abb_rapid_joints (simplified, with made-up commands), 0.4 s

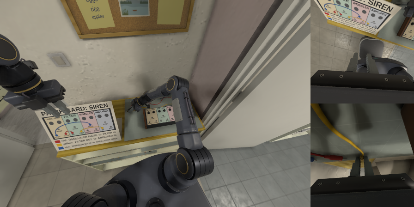R joints 9 68 9 74 38 37 64, 601 -24 24, 16 75 -64, -98 21 0, 9. L joints -32 4 -11 85 -18 98 19, 374 206 430, 0 0 -100, 0 -100 0, 22. Torso joints 517. Base. Camera 44 -29 745, 58 -24 -77, -39 -92 0
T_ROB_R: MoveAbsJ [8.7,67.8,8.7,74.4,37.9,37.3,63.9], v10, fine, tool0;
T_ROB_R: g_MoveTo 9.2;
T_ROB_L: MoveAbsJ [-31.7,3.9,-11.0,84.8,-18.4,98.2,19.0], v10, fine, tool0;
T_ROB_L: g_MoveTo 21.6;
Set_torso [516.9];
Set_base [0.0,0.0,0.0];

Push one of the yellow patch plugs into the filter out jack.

T_ROB_R: MoveAbsJ [5.7,64.5,6.3,76.0,36.4,37.6,66.7], v40, fine, tool0;
T_ROB_R: g_MoveTo 0.0;
T_ROB_L: MoveAbsJ [-31.7,3.8,-11.0,84.8,-18.4,98.2,19.0], v10, fine, tool0;
Set_base [-0.1,-0.1,0.0];
